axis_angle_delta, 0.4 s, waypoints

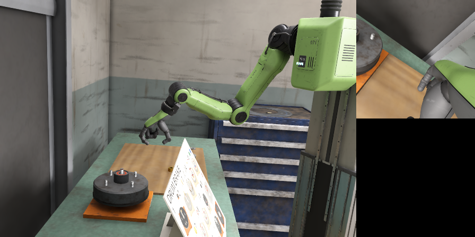R 529 -316 985, -14 3 -99, 82 -55 -13, 33, tips 16 14 111, 16 81 114, 6 44 75, -10 40 66. Base. Camera 1046 830 1380, -46 -86 -22, -89 45 6

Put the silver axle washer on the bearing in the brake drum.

position: -8.2 -6.8 -4.5; rotation: -0.15 0.21 -0.97 18.0; gripper: 2.0; thumb: 0.0 0.7 -0.5; index: 0.1 -0.8 -0.7; middle: 0.0 0.0 0.0; ring: 0.0 0.1 -0.1
base: 0.0 0.0 0.0
